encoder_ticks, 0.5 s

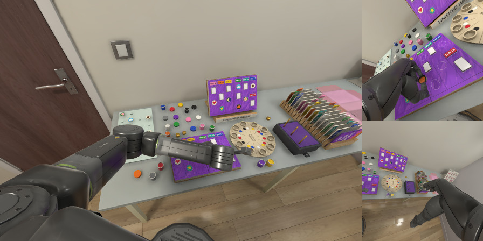R joints 6 132 31 99 123 -78 28, 365 -321 583, 0 0 -100, 100 0 0, 96, tips 15 -12 123, 21 106 124, 4 106 125, -13 107 122, -28 104 102. L joints 56 15 -86 100 23 -105 111, 423 32 43, -2 -1 -100, -85 -53 2, 10, tips 17 -29 106, 18 -64 107, 6 -43 73, -10 -41 65, -21 -40 59. Torso joints 331. Base. Head 20 46. Camera 75 26 643, 64 24 -72, 35 -94 -1
2117,3549,2405,3177,3453,1165,2367,96,15,-12,123,21,106,124,4,106,125,-13,107,122,-28,104,102,2686,2224,1072,3191,2308,851,3310,10,17,-29,106,18,-64,107,6,-43,73,-10,-41,65,-21,-40,59,331,0,0,2048,2279,2566

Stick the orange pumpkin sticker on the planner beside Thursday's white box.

2116,3551,2405,3178,3453,1166,2368,96,15,-12,123,21,106,124,4,106,125,-13,107,122,-28,104,102,2662,2167,1058,3131,2282,861,3323,9,17,-29,106,18,-63,107,6,-44,72,-10,-41,64,-21,-40,59,331,0,0,2048,2279,2566
